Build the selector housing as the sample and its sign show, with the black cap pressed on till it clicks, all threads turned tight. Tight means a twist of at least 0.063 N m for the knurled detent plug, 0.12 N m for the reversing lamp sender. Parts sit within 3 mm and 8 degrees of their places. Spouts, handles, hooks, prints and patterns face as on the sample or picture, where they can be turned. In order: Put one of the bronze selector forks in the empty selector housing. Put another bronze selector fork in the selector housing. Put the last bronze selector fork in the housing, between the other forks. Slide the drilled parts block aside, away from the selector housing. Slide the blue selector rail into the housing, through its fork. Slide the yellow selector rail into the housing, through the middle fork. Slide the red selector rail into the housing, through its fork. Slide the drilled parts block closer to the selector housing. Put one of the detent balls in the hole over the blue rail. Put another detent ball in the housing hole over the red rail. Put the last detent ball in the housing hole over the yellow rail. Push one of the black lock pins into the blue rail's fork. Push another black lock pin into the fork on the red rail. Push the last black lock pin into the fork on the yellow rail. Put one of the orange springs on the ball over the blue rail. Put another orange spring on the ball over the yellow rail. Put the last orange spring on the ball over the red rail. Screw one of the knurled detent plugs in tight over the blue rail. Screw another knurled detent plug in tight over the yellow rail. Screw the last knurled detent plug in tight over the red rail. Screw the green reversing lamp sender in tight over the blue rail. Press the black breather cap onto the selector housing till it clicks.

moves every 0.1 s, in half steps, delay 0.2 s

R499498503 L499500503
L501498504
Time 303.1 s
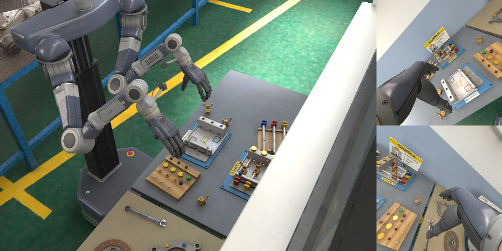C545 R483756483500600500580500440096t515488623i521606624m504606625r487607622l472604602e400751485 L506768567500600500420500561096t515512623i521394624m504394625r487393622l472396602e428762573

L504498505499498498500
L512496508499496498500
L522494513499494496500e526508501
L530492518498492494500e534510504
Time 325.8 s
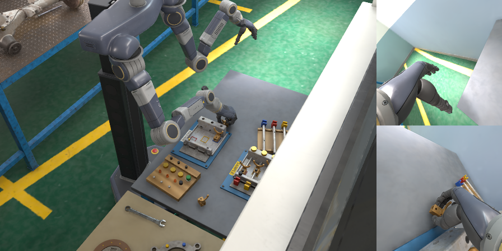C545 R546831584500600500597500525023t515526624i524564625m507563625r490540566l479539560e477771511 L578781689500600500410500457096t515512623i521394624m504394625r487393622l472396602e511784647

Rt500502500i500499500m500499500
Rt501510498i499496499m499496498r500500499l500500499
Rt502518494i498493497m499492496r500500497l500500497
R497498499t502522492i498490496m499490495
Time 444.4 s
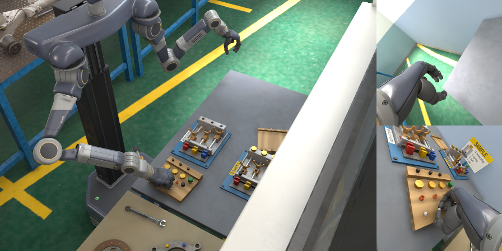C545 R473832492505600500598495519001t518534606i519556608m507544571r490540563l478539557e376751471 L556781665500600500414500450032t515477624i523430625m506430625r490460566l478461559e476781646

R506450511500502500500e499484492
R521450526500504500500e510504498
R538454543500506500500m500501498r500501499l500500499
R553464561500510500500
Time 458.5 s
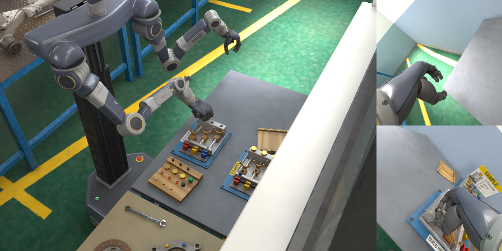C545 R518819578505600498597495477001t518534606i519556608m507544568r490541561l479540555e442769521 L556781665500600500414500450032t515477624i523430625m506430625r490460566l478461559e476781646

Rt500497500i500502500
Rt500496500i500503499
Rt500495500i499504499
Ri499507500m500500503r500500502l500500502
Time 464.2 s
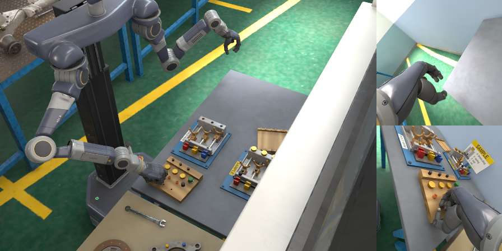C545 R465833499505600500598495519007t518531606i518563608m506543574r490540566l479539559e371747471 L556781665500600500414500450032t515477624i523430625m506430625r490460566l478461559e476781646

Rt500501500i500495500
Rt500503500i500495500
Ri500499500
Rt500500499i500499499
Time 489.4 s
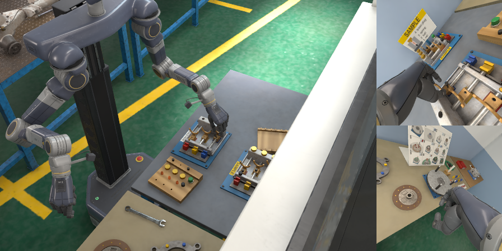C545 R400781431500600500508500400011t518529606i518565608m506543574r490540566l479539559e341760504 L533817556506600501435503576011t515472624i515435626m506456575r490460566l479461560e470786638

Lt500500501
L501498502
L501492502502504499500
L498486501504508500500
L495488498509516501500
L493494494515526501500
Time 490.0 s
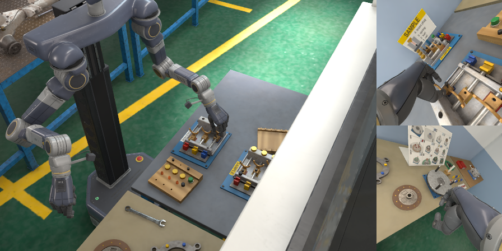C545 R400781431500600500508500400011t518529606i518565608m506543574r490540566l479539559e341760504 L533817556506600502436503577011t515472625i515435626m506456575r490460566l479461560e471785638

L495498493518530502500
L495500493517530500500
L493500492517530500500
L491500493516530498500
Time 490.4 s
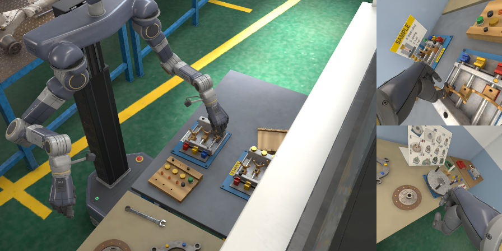C545 R400781431500600500508500400011t518529606i518565608m506543574r490540566l479539559e341760504 L532815555506599511450494586011t515472625i515435626m506456575r490460566l479461560e482782640

L493498494516528496500
L494500496514526497500
L494500496514524497500
L492500495513524495500
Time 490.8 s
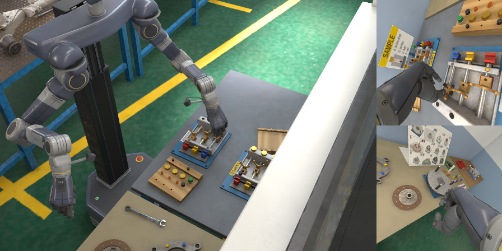C545 R400781431500600500508500400011t518529606i518565608m506543574r490540566l479539559e341760504 L531815554512597521470483594011t515472625i515435626m506456575r490460566l479461560e493777639

L492502495513524495500
L495504498513522495500e529480491
L499510503507516497500
L500516506504508499500
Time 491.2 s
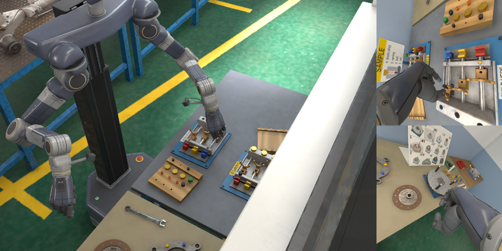C545 R400781431500600500508500400011t518529606i518565608m506543574r490540566l479539559e341760504 L530816552519594529487473596011t515472625i515435626m506456575r490460566l479461560e499773636

L503516507
L502512506
L501508504
L501504504
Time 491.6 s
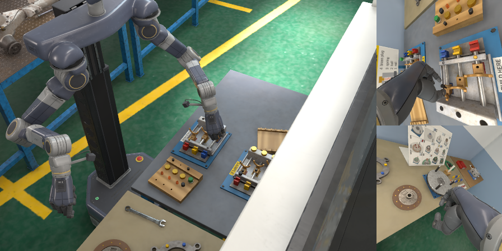C545 R400781431500600500508500400011t518529606i518565608m506543574r490540566l479539559e341759504 L530818553523592531494469595011t515472625i515435626m506456575r490460566l479461560e501772636

hold
hold
hold
L498498501497500499500
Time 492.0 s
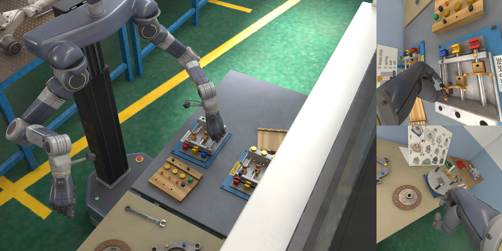C545 R400781431500600500508500400011t518529606i518565608m506543574r490540566l479539559e341759504 L530820553523592531494469595011t515472625i515435626m506456575r490460566l479461560e501772637

L496498501t500495500i501505500
L497500503497500499500t500494500i501506500
Lt500494500i501506500
Lt500495500i500506500
L501498502t500494500i500506500
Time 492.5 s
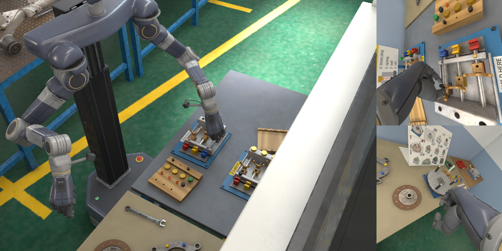C545 R400781431500600500508500400011t518529606i518565608m506543574r490540566l479539559e341759504 L530820553524592530494471595006t515468625i516439626m506456575r490460566l479461560e500772637

Lt500498499
Lt501493497i502508497m500500499r500500499l500499499
Lt502486495i503514494m500500497r500500497l501500497
Lt502481493i503518492l501500497
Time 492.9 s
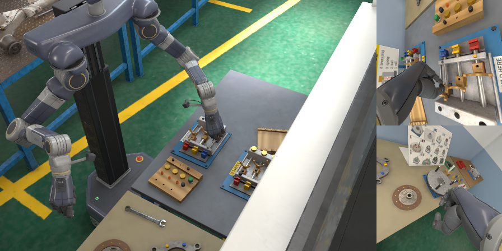C545 R400781431500600500508500400011t518529606i518565608m506543574r490540566l479539559e341759504 L530820553524593529494471596001t515465625i516442627m506456575r490460566l479461560e500772637

L501498504494498502500m500500497r500500497l501500497
L502496506489492504500m500500497r500500497l501500497
L503494507485488506500m500500497r500500497
L504494509481484507500m500500497r500500497l500500498
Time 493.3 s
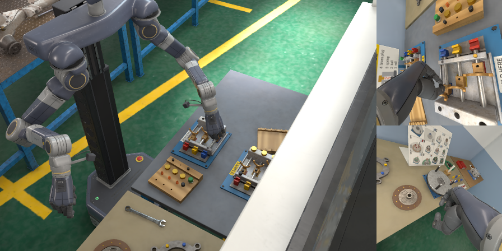C545 R400781431500600500508500400011t518529606i518565608m506543574r490540566l479539559e341759504 L530820553523593528493472596000t515464624i516444626m506456572r490460563l479461557e499773638

L505494509479478508500
L505496507481474505500m500500497r500499497l500499498
L505496507482472504500
L502496506484470504500m500500497l500499498
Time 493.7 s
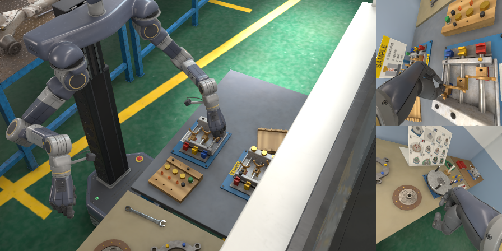C545 R400781431500600500508500400011t518529606i518565608m506543574r490540566l479539559e341759504 L531819555515597518482485597000t515464624i516444626m506456568r490460559l479461554e492776641

L504498505487468505500e463518497
L502498506489468504500m500500497r499499499l500499499
L503498507489468504500
L503498507491468504500
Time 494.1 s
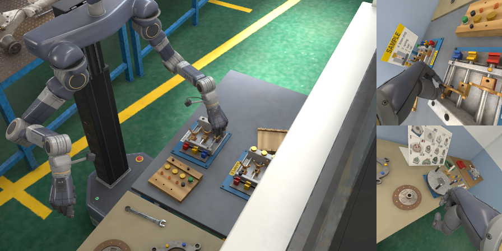C545 R400781431500600500508500400011t518529606i518565608m506543574r490540566l479539559e341759504 L532819555508599509461495592000t514464624i516444626m506456565r490459557l479460552e482781642

L502498506493474505500m500499499r500498499l500499499
L501498504495482504500
L501498504498490501500
hold
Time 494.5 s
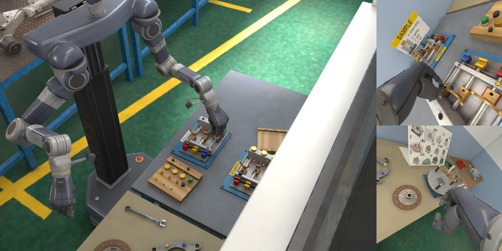C545 R400781431500600500508500400011t518529606i518565608m506543574r490540566l479539559e341759504 L532819556504600503441500581000t514464624i516444626m506455563r490458556l478459551e473785638

L499500503500498500500
hold
hold
L496500501500500494500t504480493i504519492
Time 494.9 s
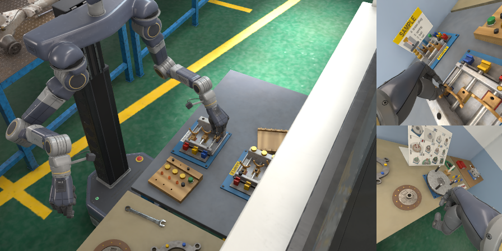C545 R400781431500600500508500400011t518529606i518565608m506543574r490540566l479539559e341759504 L532819556503600502437500578000t514464624i516444626m507455562r490457556l478458550e472785637

L494500500500500489500
L494502500i501520491
L498504501t502487495i495510495
L501506502499502498500i497511494
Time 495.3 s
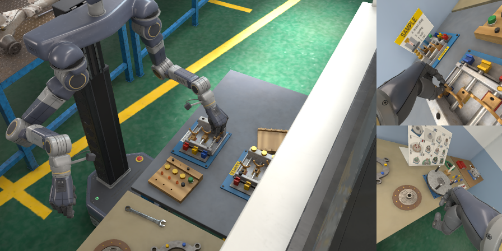C545 R400781431500600500508500400011t518529606i518565608m506543574r490540566l479539559e341759504 L532819556507600502437503578000t514455622i525453623m507455562r490457556l478458550e468786636

L501504502t506507503i499496503m500502512r500503510l501503509
L499504503500500500500i498497502
Lt506503502
Lt505491498i501507497m500499501r500500501l500500501
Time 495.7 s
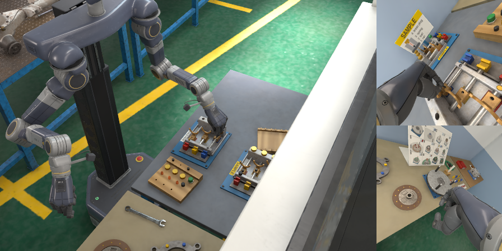C545 R400781431500600500508500400011t518529606i518565608m506543574r490540566l479539559e341759504 L532820556508600502438504578000t509456622i517451624m507456565r490458558l478459552e467786637

Lt503482494i502514494m500500497r500500497l501500498
Lt503480492i503517492
Lm500500497r500500497l501499497
Li503517492m500500497r500500497
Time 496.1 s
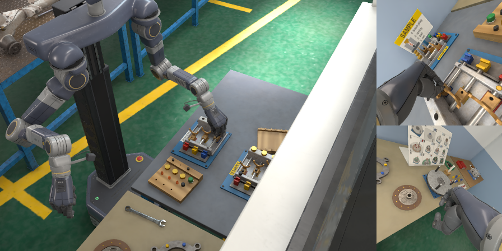C545 R400781431500600500508500400011t518529606i518565608m506543574r490540566l479539559e341759504 L532820555508600502438503578000t514459624i517449625m507456572r490460564l479461558e467786637

L499494503t504483493m500500497l500500498
L499486503t503492497i500507497m500500497r500500497l500500498
L498482501t502499500i499500500m500500497l500500498
L497480499t502499499i500500499m500500497
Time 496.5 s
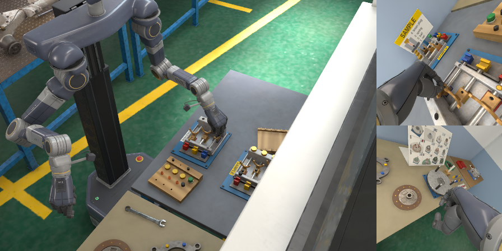C545 R400781431500600500508500400011t518529606i518565608m506543574r490540566l479539559e341759504 L532820556508600502438503578000t513457623i519450625m507457568r490460561l479460555e467786637

L497480499t501501499i500499500m500500499
L497482497t501507500i499493501m500500504r500500503l500500503
L497486499t501512501i498488501m500501507r500501504
Lt501511501i498489500m500500507r500501504
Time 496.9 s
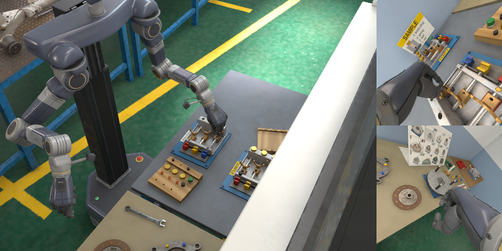C545 R400781431500600500508500400011t518529606i518565608m506543574r490540566l479539559e341759504 L532816555508600502438503578000t514459623i518447625m507457565r490460559l479460553e469786636

Lm500499505r500500502l500500502
Li499497500m500500502r500500502
Lm500500501r500500502l500500502
Lr500500502
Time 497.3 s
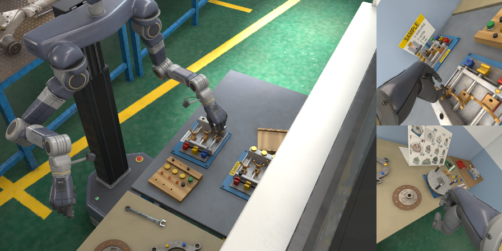C545 R400781431500600500508500400011t518529606i518565608m506543574r490540566l479539559e341759504 L531814555508600502438503578010t515471624i516436626m507457573r490461563l478461557e470786636

Lr500499501l500500502
L503502503502500506500r500499501
L507502502504500511500t500499500l501500501
L511502500505498519500
L515504499508498527500
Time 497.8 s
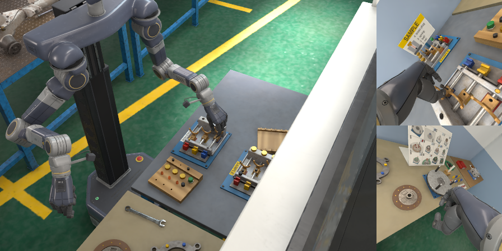C545 R400781431500600500508500400011t518529606i518565608m506543574r490540566l479539559e341759504 L532815555505600504438501578011t515472624i515434626m507457574r490460566l478461559e474785636

L516504498509498531500
L518502497510498533500
L516502498509498531500
L515502499508498527500
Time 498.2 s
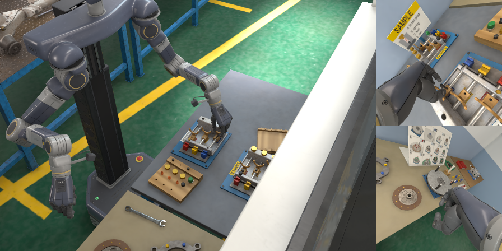C545 R400781431500600500508500400011t518529606i518565608m506543574r490540566l479539559e341759504 L534816554485598510438483577010t515471624i515434626m507457574r490460566l479461560e491779635

L513504501507498525500
L513504501508500527500
L513506500507500525500
L513506500507498523500
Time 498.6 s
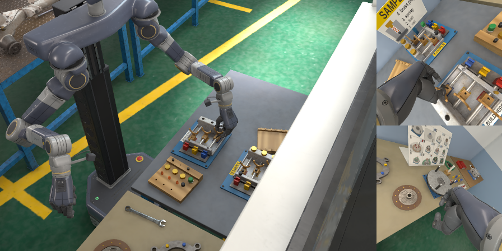C545 R400781431500600500508500400011t518529606i518565608m506543574r490540566l479539559e341759504 L536816554467593515442467574010t515471624i515434626m507457574r490460566l479461560e499774632

L505510502506498515500
L495514504502500506500
L489514504501500502500
L489512506
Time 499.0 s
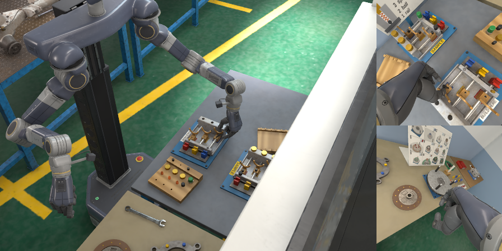C545 R400781431500600500508500400011t518529606i518565608m506543574r490540566l479539559e341760504 L538817554452585520448454572010t515471624i515434626m507457574r490460566l479461560e506770627

L493510505
hold
hold
hold
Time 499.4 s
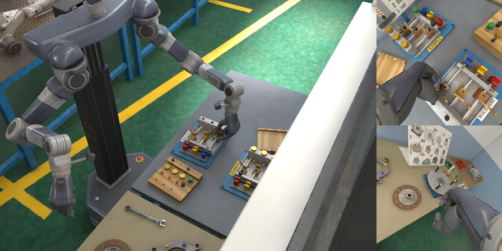C545 R400781431500600500508500400011t518529606i518565608m506543574r490540566l479539559e341760504 L536820554451585520449453572010t515471624i515434626m507457574r490460566l479461560e504771627

L501498502501500502500
Lt500497500i500504500
L499500503499500503500t500496500i500505500
Li500506500
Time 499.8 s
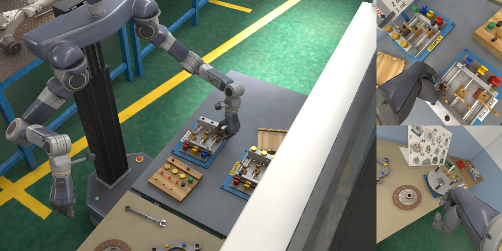C545 R400781431500600500508500400011t518529606i518565608m506543574r490540566l479539559e341760504 L537820554450584521449452571010t515471624i515435626m507457574r490460566l479461560e505771627

Lt500497500i501506500
Lt500497500i501506500
Lt500497500i501506500
Lt500499500i500503499
